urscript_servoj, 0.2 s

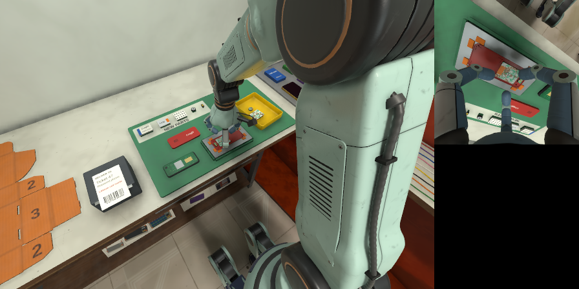R joints 11 10 115 2 43 -103, 394 -77 847, 0 -1 -100, -1 100 -1, 45, tips 0 -30 132, 27 15 133, -27 15 133. Torso joints 144. Base. Camera 46 171 1384, 50 -32 -81, -53 -84 0
servoj([0.1857, 0.1805, 2.0071, 0.0413, 0.7572, -1.7915])
rq_move(174)
set_thumb([0.000, -0.030, 0.132])
set_index([0.027, 0.015, 0.133])
set_middle([-0.027, 0.015, 0.133])
set_torso([0.144])
set_base([0.000, 0.000, 0.0000])

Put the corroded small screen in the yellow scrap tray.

servoj([0.1845, 0.2027, 2.0187, 0.0426, 0.7232, -1.7926])
set_index([0.026, 0.015, 0.133])
set_middle([-0.027, 0.014, 0.132])
